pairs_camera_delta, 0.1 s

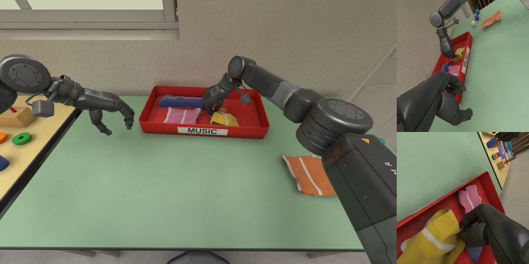R 65 -88 694, 11 41 91, -97 24 1, 0, tips 14 42 124, 21 55 125, 4 54 124, -12 50 122, -28 52 109. L -242 -12 487, 0 68 73, -87 37 -34, 42, tips 14 -19 124, 21 -75 125, 4 -75 126, -12 -76 122, -28 -78 109. Base. Head 0 40. Camera 513, 0 -68 -74

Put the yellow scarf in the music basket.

R: position x=-2 y=+2 z=+2 grip=+1 thumb thumb_x=+1 thumb_y=+4 thumb_z=-1 index index_x=+0 index_y=-4 index_z=-1 ring ring_x=+0 ring_y=+0 ring_z=+0 little little_x=+0 little_y=+0 little_z=+0 | L: position x=+0 y=+0 z=+0 grip=+1 thumb thumb_x=+0 thumb_y=+0 thumb_z=+0 index index_x=+0 index_y=+0 index_z=+0 middle middle_x=+0 middle_y=+0 middle_z=+0 ring ring_x=+0 ring_y=+0 ring_z=+0 little little_x=+0 little_y=+0 little_z=+0 | base forward=+0 left=+0 turn_left=+0.0
